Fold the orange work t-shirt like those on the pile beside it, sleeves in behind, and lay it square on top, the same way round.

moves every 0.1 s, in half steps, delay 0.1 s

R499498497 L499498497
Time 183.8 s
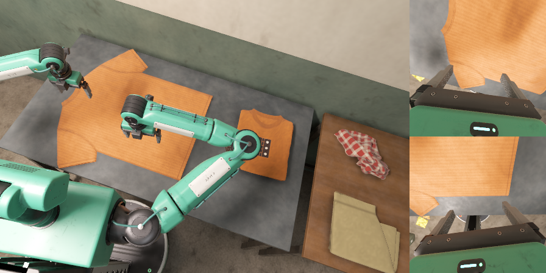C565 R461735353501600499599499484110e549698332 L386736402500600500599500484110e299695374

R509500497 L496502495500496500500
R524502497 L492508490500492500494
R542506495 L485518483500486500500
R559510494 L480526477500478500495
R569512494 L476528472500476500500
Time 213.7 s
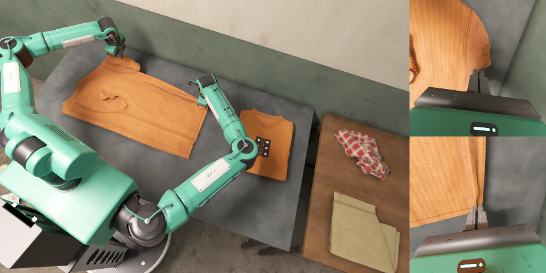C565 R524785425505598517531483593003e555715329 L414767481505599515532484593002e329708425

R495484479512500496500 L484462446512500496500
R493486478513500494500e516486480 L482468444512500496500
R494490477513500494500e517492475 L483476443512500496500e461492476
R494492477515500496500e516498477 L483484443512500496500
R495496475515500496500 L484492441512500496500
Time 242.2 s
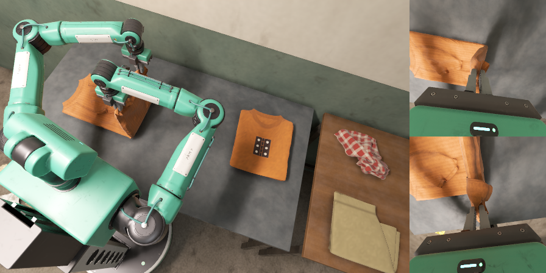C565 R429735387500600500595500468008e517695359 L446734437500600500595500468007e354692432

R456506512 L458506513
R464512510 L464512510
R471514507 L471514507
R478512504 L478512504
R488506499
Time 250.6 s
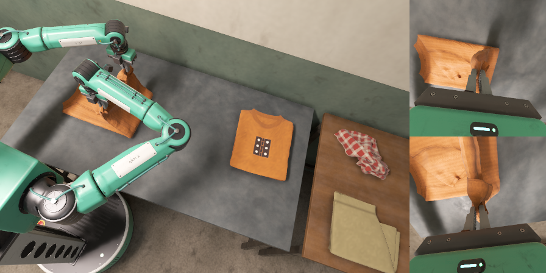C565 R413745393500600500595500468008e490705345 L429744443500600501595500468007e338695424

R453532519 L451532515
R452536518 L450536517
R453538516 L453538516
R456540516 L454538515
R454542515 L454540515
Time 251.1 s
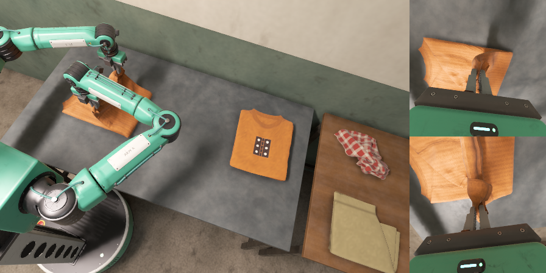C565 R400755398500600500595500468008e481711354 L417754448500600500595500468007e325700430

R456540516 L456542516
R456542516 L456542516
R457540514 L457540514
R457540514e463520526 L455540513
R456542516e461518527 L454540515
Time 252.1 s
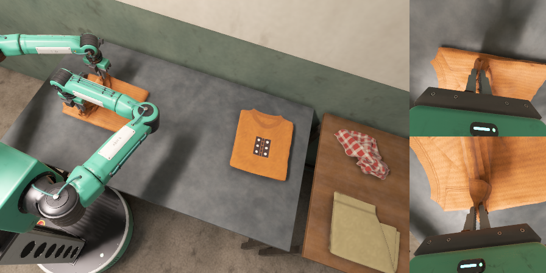C565 R377779407500600499595500468008e461723369 L393778457500600500595500468007e303712434

R473532508 L472532505
R478526504 L478528504
R484522502 L482520505
R489516502 L489514502
R494506501 L496508499
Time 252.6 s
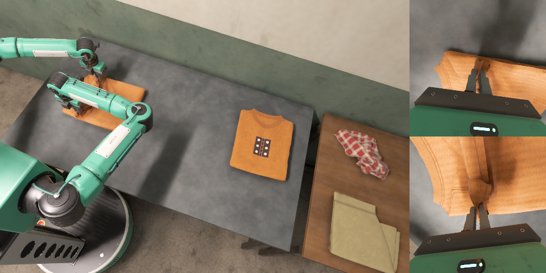C565 R371786409500600500595500468008e455727371 L387785459500600500595500468007e299715434

hold
R499498497
hold
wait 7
R498504499 L497502498
R494510498 L494508498
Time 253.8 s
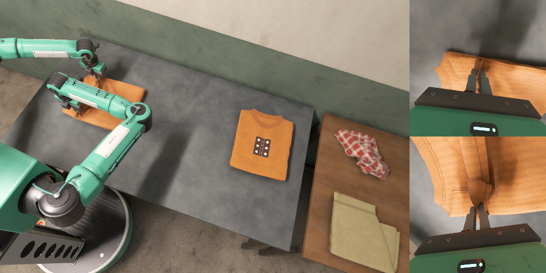C565 R370787409500600500595500468008e455728371 L387786459500600500595500468007e299716434

R493512500 L493510500
R493510500501500498507 L493508500499498502510
R496506499 L494504501499498502508
R496502499500500500514 L496502499500500500510
R492498502 L492500502
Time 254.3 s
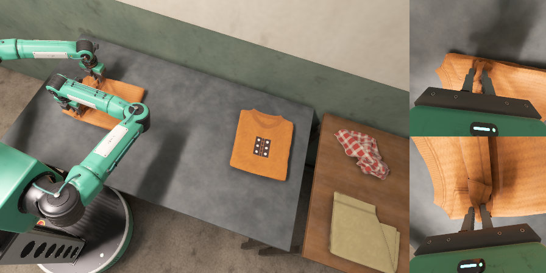C565 R369789410500600500595500468026e453729371 L385788459500600499595500469026e298717433

R486498503500500500510 L486498503500500500511
R483498503 L482498502
R481498504502500501507 L481498504500500500507
R477498506e479496510 L477498506
R474498507500500500500 L477498506
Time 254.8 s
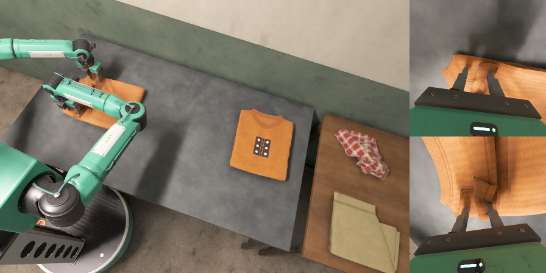C565 R364789412500600500595500468043e448729373 L380788461500600499595500469044e293717433

R474498507 L474498507
R477498506 L474498507
R478498504 L477498506
R481498504 L483496503
R486498503 L487498501
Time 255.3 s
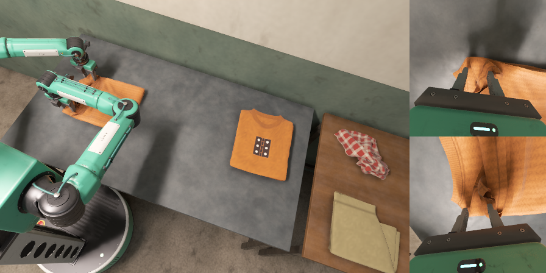C565 R357789414500600500595500468043e441729376 L374788463500600499595500469044e288716433

R492498502 L490498501
hold
R499498497
hold
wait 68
R498488499 L498488499503502499500
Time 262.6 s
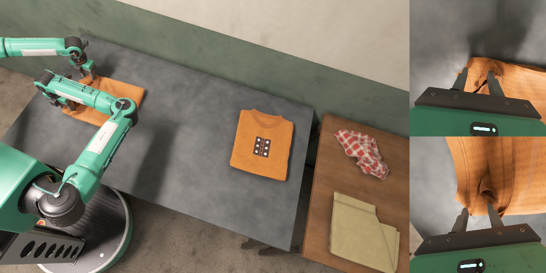C565 R356789414500600500595500468043e440729376 L372788464500600499595500469044e286716433

R497478501 L497478501
R498472499 L498470499
R501470498 L501470496
R510470499 L507472493
R517474497 L514474490
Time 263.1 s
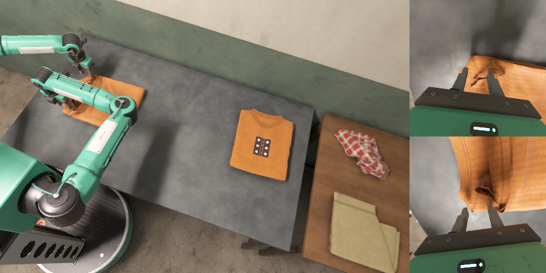C565 R355783415500600500595500468043e441726377 L372782464500600500595500468044e285713433

R523480494 L521480487
R525486495 L522486486
R518494498 L514494490
hold
hold
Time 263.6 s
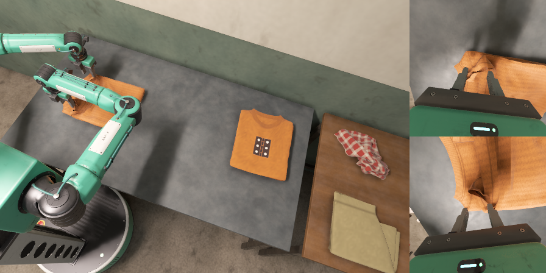C565 R361780414500600500595500468043e445724376 L376779461500600500595500468044e288712433

R499498497
hold
hold
R522500486502502501484e524494492 L526498491500500500484
R542502473502502501470e546500482 L549500485500498500469
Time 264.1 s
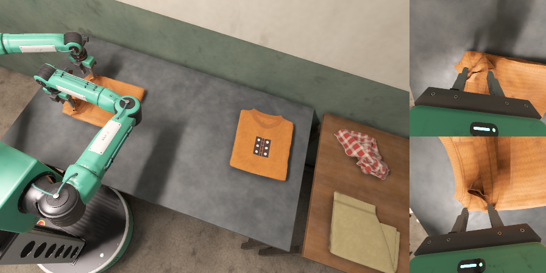C565 R362780413500600500595500468042e447724375 L378779461500600500595500468044e290712434

R557506473e554504476 L563506482
R559510477500500500488 L562510484500500500485
R551518481 L552518484
R543524483 L543522486
R532526488 L531524490
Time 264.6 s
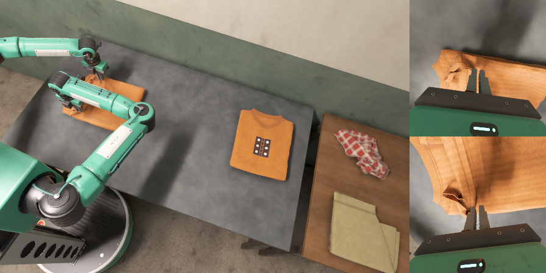C565 R376784408500600501595500467007e460726368 L393783457500600500595500468005e304715433

R522524493 L521524490
R508522496 L509522494e518510498
R499518497500500500511 L499518497500500500512e508506498
R490510501 L489508502
R483504503500500500520 L482502505500500500517
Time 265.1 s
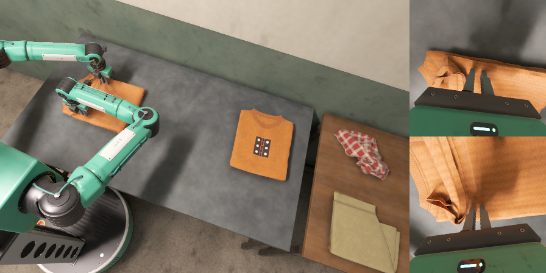C565 R378790407500600500595500467018e461729367 L395789456500600500595500468017e306717433

R477498506 L477498506
R474498507500500500514 L475498505500500500513
R474498507 L474498507
R474498507 L473498508
R471498507 L472498505
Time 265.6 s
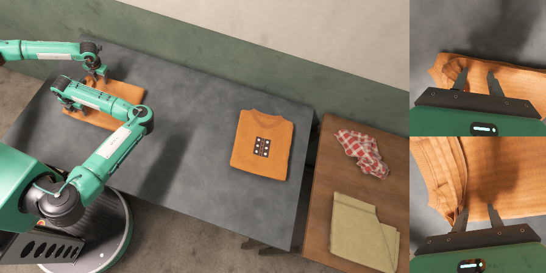C565 R371790409500600500595500467044e455730370 L388789459500600500595500468043e300717433

R471498507 L471498507
R471498507 L471498507
R474498507 L473498508
R474498507 L474498507
R473498508 L472498505
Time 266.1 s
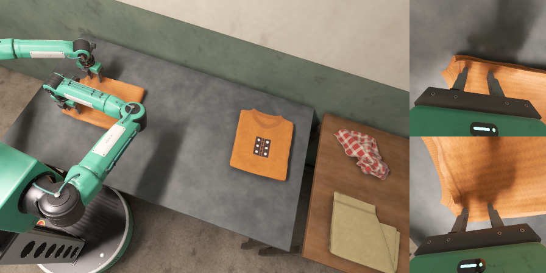C565 R363790412500600500595500467044e448730373 L380789461500600500595500468043e293717433

R472498505e473496511 L471498507
R475498505 L474498507
R478498504 L478498504
R482498505 L483498503
R486498503 L486496503
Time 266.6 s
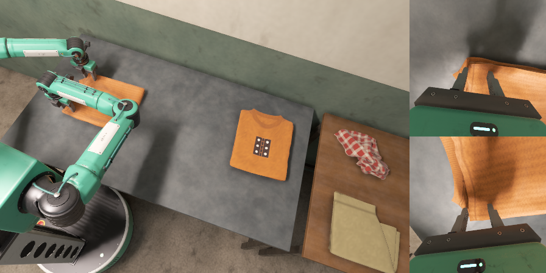C565 R357790414500600500595500467044e441730376 L374789464500600500595500468043e288716433

R492498502 L490496501
R496498499 L496498499
hold
hold
hold
hold
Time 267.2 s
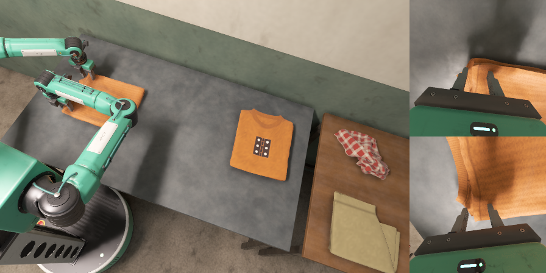C565 R355790415500600500595500467044e440730376 L372789464500600500595500468043e286716433

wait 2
R505488496500498500500 L504488498
R511480495500498500508 L508478496502502501508
R519482493 L514480493
R523492491 L521490490
R521500490 L521502490
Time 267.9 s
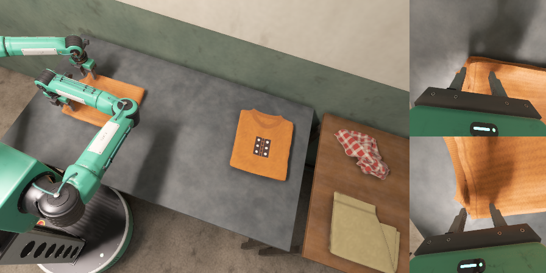C565 R359787414500600500595500468052e443729375 L375786463499600500595501468051e289715433

R517508492 L517508492
R511516495 L509514494
R504518498 L502516497
R499510497 L501510498
L501502498
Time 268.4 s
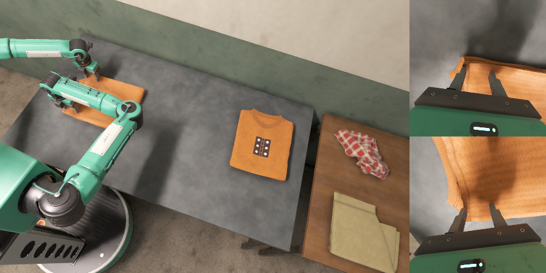C565 R361791413500600500595500468052e445731374 L377790463500600500595500468051e291717433

hold
L499498497
hold
R501500498 L499500497
R501504498 L501504498
R501506498 L501506498
R501506498 L499506497
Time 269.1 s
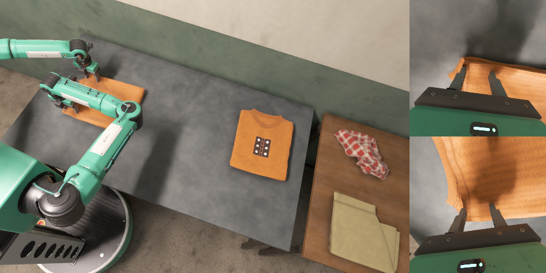C565 R361791413500600500595500468052e445731374 L377791463500600500595500468051e291717433

R502506497 L499506497
R502506497 L499506497
R501506498
R504506498 L502506497
R505504496500500500494 L505506496500500500495
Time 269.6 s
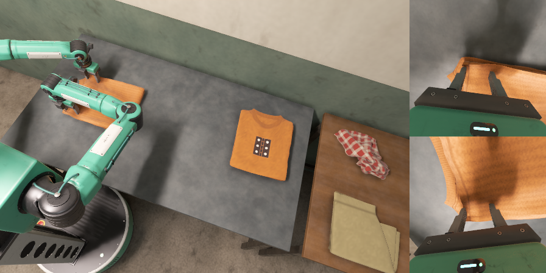C565 R361793413500600500595500468052e445732374 L377791462500600500595500468051e291718433

R507504497 L505506496
R507504497500500500493 L505506496500500500495
R507504497 L506506494
R507506497500500500495 L506506494499500502495
R508506496 L508506496
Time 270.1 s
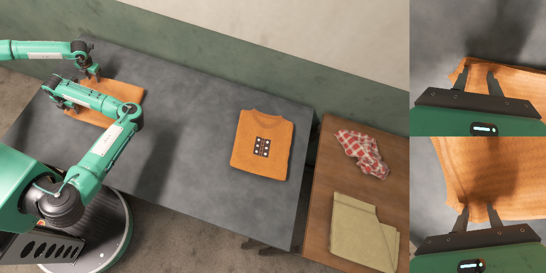C565 R362793412500600500595500468037e446732373 L378792462501600501595500468037e292718433

R508504496500498500494 L508506496499500502494
R509506497 L507506493
R509506497500500500495 L506506494502500501495
R509506497 L508506496
R509506497500500500494 L508506496500500500495
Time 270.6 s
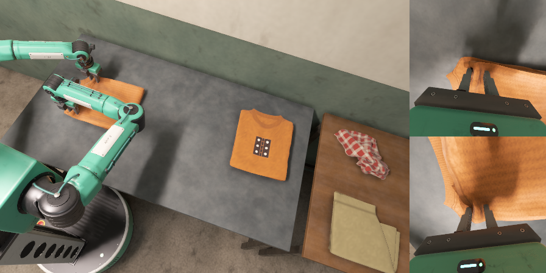C565 R364793412500600500595500469027e448732373 L380792462500600501595501468027e294718433

R509506497 L509506494
R508506496498500499495 L506508494500500500494
R508506496 L506506494
R507506497501500498491 L503506495499500502492
R504506498501500498491 L503508495499500502492
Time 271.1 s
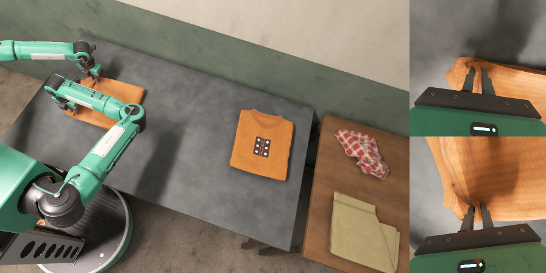C565 R365793411500600500595500469009e449732372 L381792461500600501595500468009e295718433

L502506497498500499495
L502506497498500499495
hold
hold
hold
L502506497500500500490
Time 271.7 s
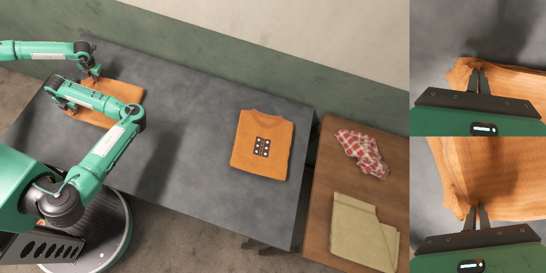C565 R365793411500600500595500469009e449732372 L381792461500600500595500468004e295718433

hold
hold
hold
hold
hold
hold
hold
hold
hold
hold
hold
L502508497
hold
L502506497
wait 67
R498504499499502502505 L498506496500500500510
R496502499499502502517 L495504497498500499522
R492500502498500499500 L492502497497500498500
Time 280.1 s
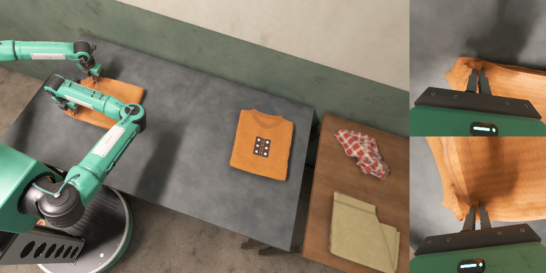C565 R365793412500600500595500468023e448732372 L381792461500600501595500468023e294718433

R489496502499500494516 L488498499498500496517
R486494503499500494500 L487494501499500494500
R484490502499500494517 L487490501497500493516
R486488503497500493500 L486488503497500493500
R487488501497500493513 L487488501499500494514
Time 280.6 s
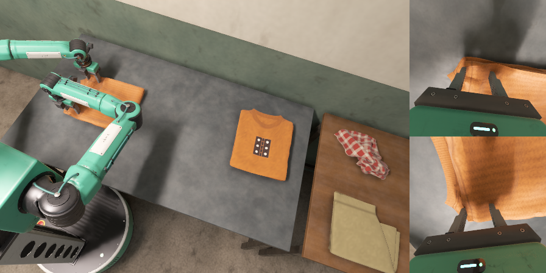C565 R361791413504600498595495468058e442730375 L378790462505600498595495468058e288718433

R487490501499500494500 L487490501499500494500
R489494502499500494510 L489492502497500493510
R490496501499500494500 L492496502497500493500
R494498501499500494500 L493498500
hold
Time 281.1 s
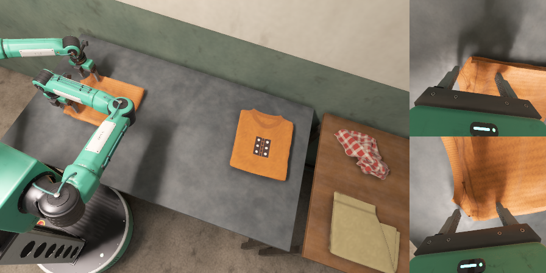C565 R358790414510599496594489468081e436729377 L374789463510599496594489468082e283719432

R499498497
L501498498500500500500
hold
R499500497
R499506497 L502504497
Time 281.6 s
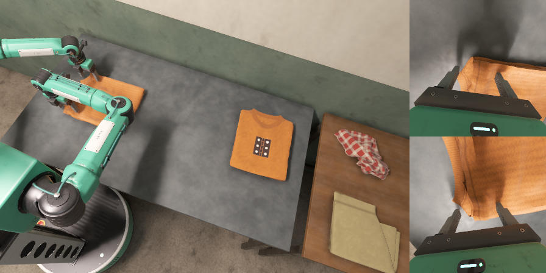C565 R358790414511599496594489468081e436729378 L374789463511599496594489468082e283719432

R499510497 L504510498501500498500
R499512497 L504512498
R499510497 L501510498
hold
hold
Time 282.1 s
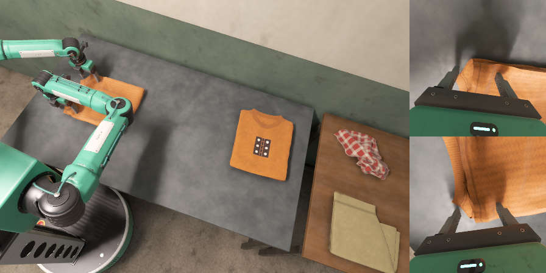C565 R357793414511599496594489468081e435730377 L375792463511599496594488468082e283720432

hold
R502500497 L501500498
R504504498 L502504497
R501506498 L502506497
R501506498 L502506497
R502506497 L501508498
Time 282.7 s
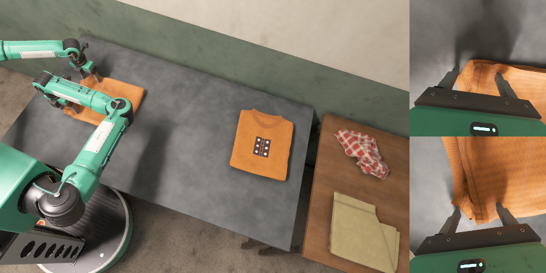C565 R357794414511599496594488468081e435731377 L375792463511599497594488468082e284721432

R504508498
R504508498500500500493 L502506497500500500492
R508508496501500498500 L506506494498500499500
R513506494501500496492 L512506493498500496493
R514506493499500494500 L514506493
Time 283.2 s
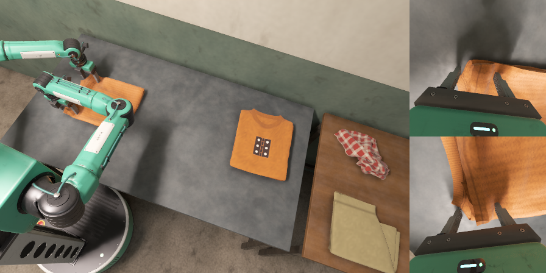C565 R358794414510599497594489468068e436731377 L375792463511599496594489468069e284721432

R513504494498500496493 L513504494499500497492
R514506493498500496500 L514504493499500494500
R513504494499500494492 L512504493499500494493
R513506494 L512504493
R513504494498500496493 L511504495499500497493
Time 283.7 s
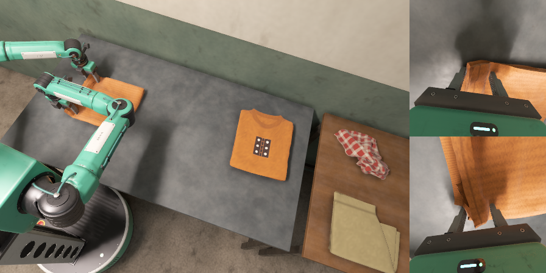C565 R360794413513599496594486468053e437730377 L377792462513599496594486469054e285721432

R514504493498500496500 L512504493498500496500
R512504493499500497493 L509504494498500496492
R511504495501500496500 L509504494
R511504495499500497493 L509504494499500497493
R511504495 L509504494
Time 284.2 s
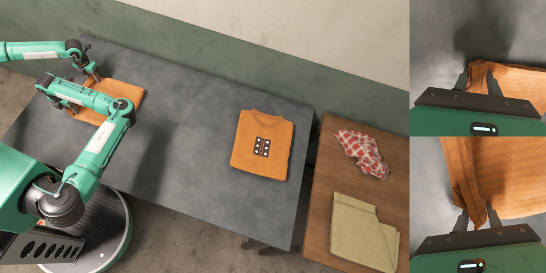C565 R362794412516599496593483468033e438730377 L380792462516599495593483469033e286722432

R511504495498500499492 L509506494500500500493
R511504495 L510506492
R511506495500500500493 L509506494501500503492
R511504495 L509506494
R509506494500500500490 L506508494499500502490
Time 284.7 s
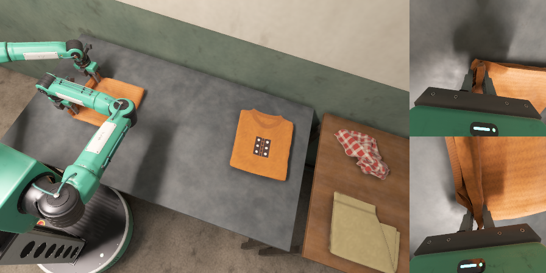C565 R365794411517598495593482468019e440730376 L382792461517598495593482469019e287722432

R508506496500500500490 L506506494499500502490
R505506496499500502494 L501508496499500502494
R503504495499500502494 L501508496499500502494
R502506497499500502495 L501508496499500502495
R502506497500500500495 L499508497500500500495
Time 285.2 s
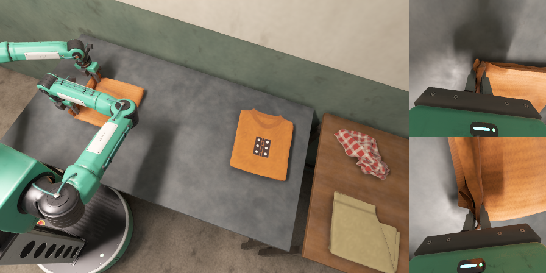C565 R366793411517598495593483468010e441730376 L383792461517598495593482469009e288722432

R501504496500500500495
R501506496
hold
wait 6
R506498494499500502500 L503500495499500504500
R510488492499500504500 L507492493
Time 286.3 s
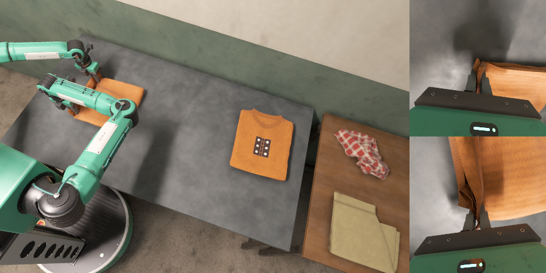C565 R366793411517598495593483468010e441730376 L383792461517598495593482468008e288722432

R516476491 L514480490501500506500
R521466490499500504500 L518466491501498506500
R522462488501498506500 L524460490501498506500
R525460488501498506500 L524460490501500506500
R527460489501500506500 L527460489502500504500
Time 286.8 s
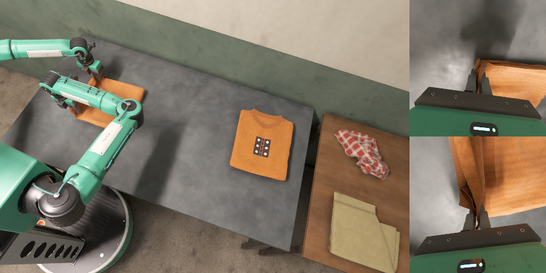C565 R370786409513599496594487469009e449726374 L387785459512599495594487469008e294718433

R529462488 L527462489502500504500
R531462487501500506500 L529462488501500506500
R531464487 L531464490501500506500
R532466488502500504500 L529468488502500504500
R529470488502500504500e534482485 L527470489502500504500
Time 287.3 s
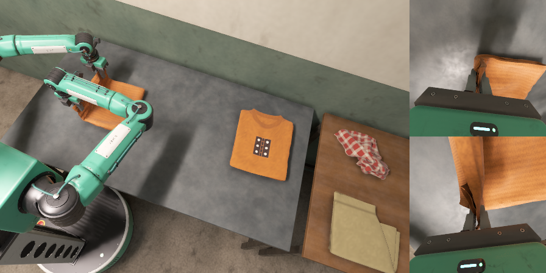C565 R378776407508600497594491469009e459723369 L395775456508600496595492468008e302712434

R521476490 L524476490
R514484493501500503500 L517484492501500503500
R508492496 L508490496
hold
R499498497
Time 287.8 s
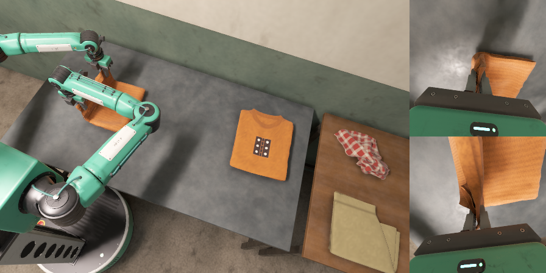C565 R383771405506600498595494468009e464720367 L400771455505600497595494468008e307710433

hold
hold
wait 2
R505494496 L505492496
R512486493 L513486494
R520480492501500503500 L520480492502500501500
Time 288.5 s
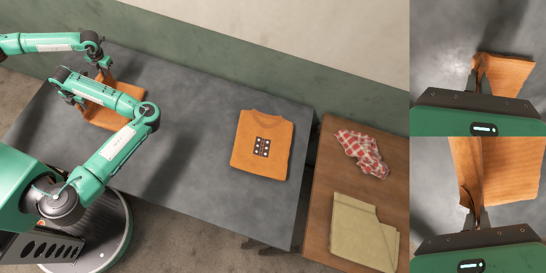C565 R384771405506600498595493468009e465720367 L400770455506600497595494468008e308710433

R524476490 L524474490
R528470487 L529468488502500501500
R532464488501500503500 L531464490502500504500
R535458487 L535458487
R539454485501500503500 L539456485
